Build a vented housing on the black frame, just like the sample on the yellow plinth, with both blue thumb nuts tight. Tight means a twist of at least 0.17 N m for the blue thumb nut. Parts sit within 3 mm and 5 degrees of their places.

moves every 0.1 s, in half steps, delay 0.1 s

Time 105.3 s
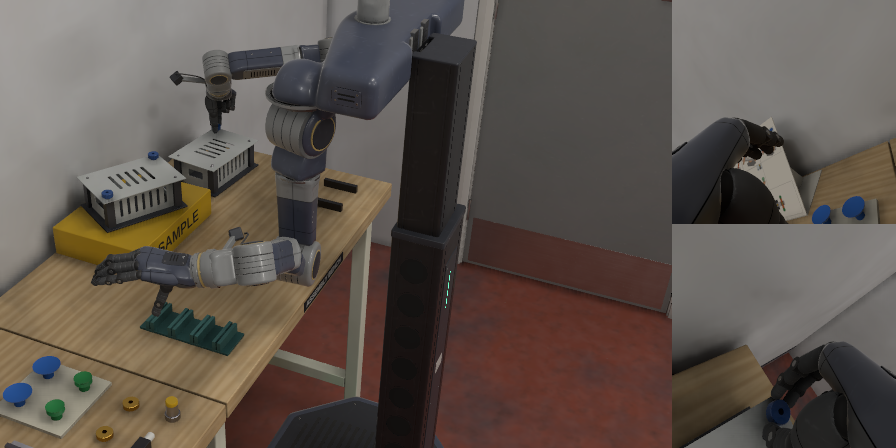C533 R430764780501600500482500598022t516527624i523565625m506564626r490543556l478542551e510709771 L421734556436577504577564496096t515512623i521394624m504394625r487393622l472396602e491753611

R506498500500396502500i500499500e592478525
R504498498498402502500e576466521
R502498498498410500500e550452519
R502498498500418500500m500499500
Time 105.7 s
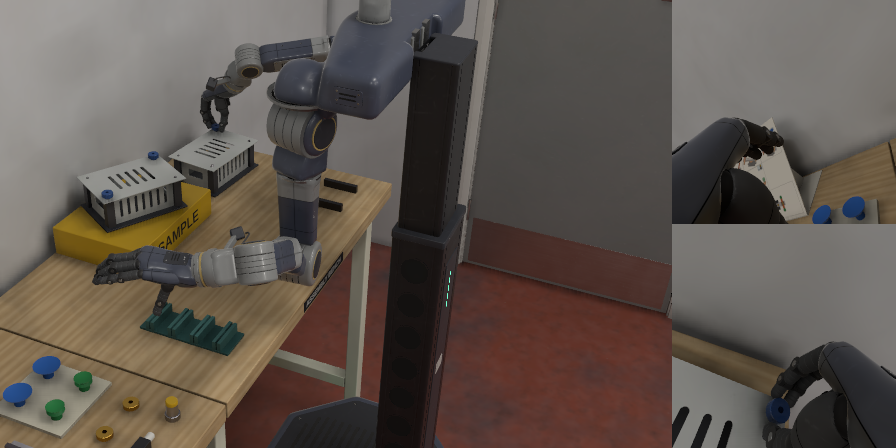C533 R431764780501600500424501565022t516527624i524565625m506565625r490543556l478542551e528703778 L422734556436577503576564496096t515512623i521394624m504394625r487393622l472396602e491753611

R502498500500430502500i499499499e520466510
R502498500498436502500
R502498502498436500500m500498500
R502496502500436500500
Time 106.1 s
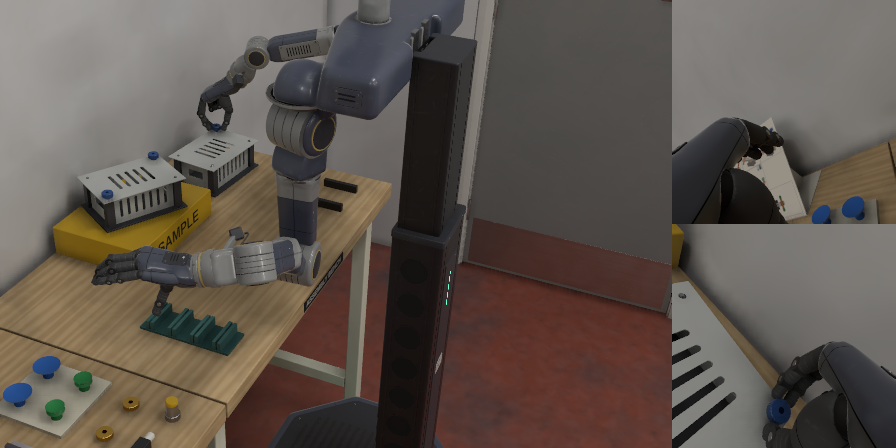C533 R431764780501600500401501514022t516527624i523565625m506564625r490543556l478542551e533696780 L421734556436577504577564496096t515512623i521394624m504394625r487393622l472396602e491754611

R502498498500434502500m500499500
R502498498500430502500
R502498500500418500500e442538483
R502500498500406500500m500501500
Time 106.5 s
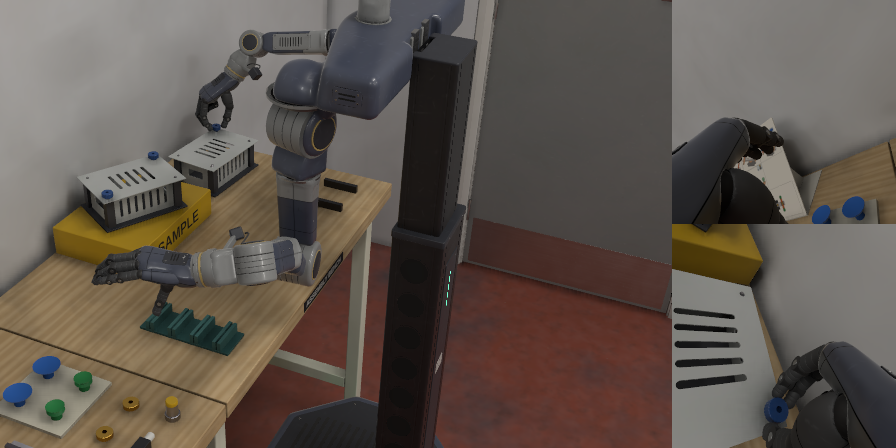C533 R431764781500600500409500458022t516527624i523566625m506564625r490543556l478542551e529702778 L421734556436577503577564496096t515512623i521394624m504394625r487393622l472396602e491753611

R502502498500404500500i500497500
R502498498500406500500
R504496498500426500500t499501500i501501500m500499500r500497510l501497509
R502496498500466500500t500507499i501500500m500497499r500497509l501498508
